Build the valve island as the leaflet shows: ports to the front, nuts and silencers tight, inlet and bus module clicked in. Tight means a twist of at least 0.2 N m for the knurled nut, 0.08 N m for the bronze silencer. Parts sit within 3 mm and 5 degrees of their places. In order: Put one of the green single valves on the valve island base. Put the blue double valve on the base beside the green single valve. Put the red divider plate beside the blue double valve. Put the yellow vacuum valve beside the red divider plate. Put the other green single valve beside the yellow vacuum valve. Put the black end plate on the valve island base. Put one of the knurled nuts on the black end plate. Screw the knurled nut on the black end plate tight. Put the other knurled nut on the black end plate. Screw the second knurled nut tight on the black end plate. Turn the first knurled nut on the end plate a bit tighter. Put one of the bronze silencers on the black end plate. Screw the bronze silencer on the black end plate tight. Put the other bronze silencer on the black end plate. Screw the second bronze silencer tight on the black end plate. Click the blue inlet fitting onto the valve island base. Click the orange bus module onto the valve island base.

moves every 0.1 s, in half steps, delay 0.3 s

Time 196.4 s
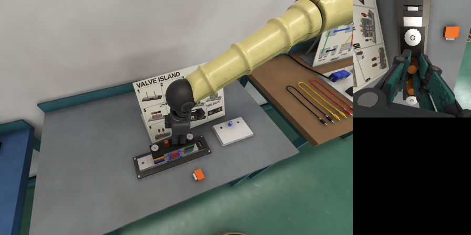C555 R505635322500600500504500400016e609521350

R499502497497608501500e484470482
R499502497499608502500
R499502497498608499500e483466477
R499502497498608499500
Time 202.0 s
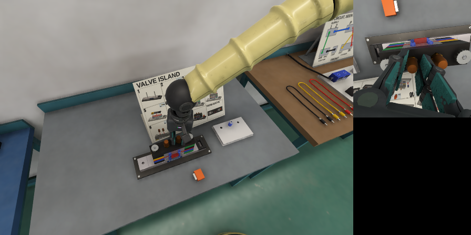C555 R505634323500600500400500494025e602507340

R498500499500482500500
hold
hold
R500498500500504500500
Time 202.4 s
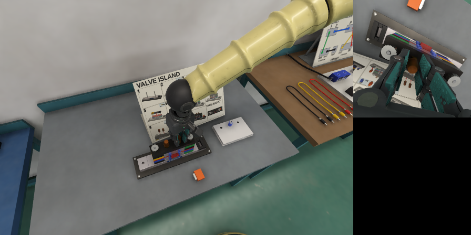C555 R505635323500600500414500448017e606513345

R501498498500538500500
R501498498500580500500e487474482
R499498497498602499500
R499500497498606499500
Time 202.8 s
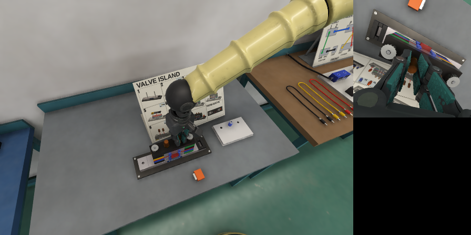C555 R505635322500600500413500451016e605513345

R499500497500608500500e474458468
R499500497500610500500
R499500497498612499500
R499500497500614500500e463450450
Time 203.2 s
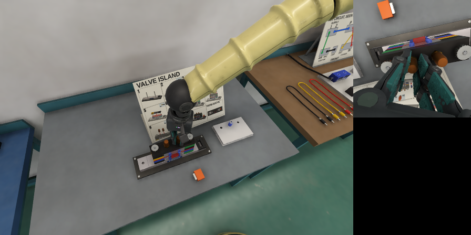C555 R505635323500600500403500524016e601506340

R499500497500616500500
R499500497498618499500
R499500497498618499500e449450434
R499500497498618499500
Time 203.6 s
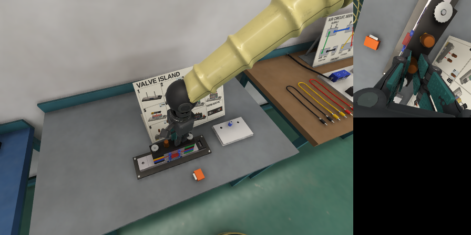C555 R505635323500600500454500589016e595496331

R499502497499618497500e443458428
R499502497499618497500
R499502497498618499500
R500502496498616499500e443474428
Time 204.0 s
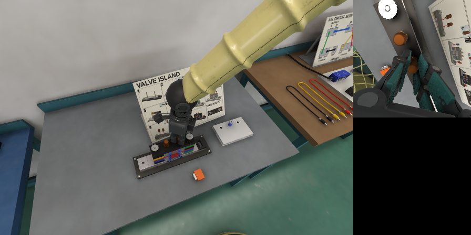C555 R505635323499600500541500591016e584485317

R500502496499616497500
R500502496499618497500e445486429
R500502496499618497500
R500502496498616499500
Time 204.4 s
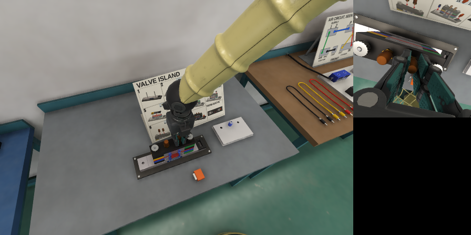C555 R505635323499600500597501526016e572478301

R500502496498616499500
R500504496499618497500e442502430
R500504496499618497500
R500504496499616497500
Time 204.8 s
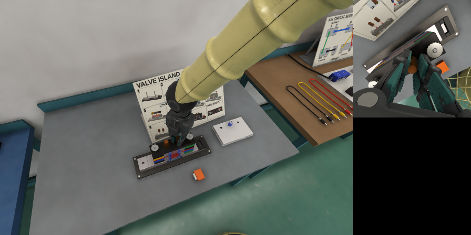C555 R505634323499600500581501441016e561476286

R502504496499616497500
R502504496498618499500e442522427
R500504496498598499500
R500504496499552497500
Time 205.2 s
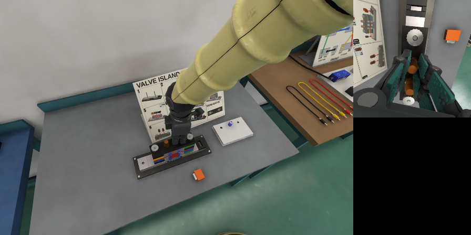C555 R505634323499600501505501400016e549476271

hold
R502504496498502499500
hold
hold
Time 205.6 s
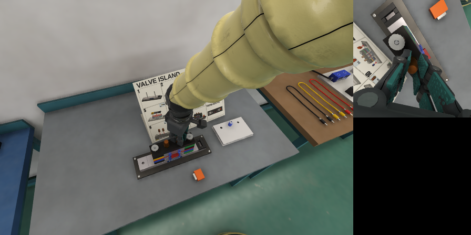C555 R505634323500600501450501413016e540480258

R500504496498498499510
R500504496498498499509
hold
hold
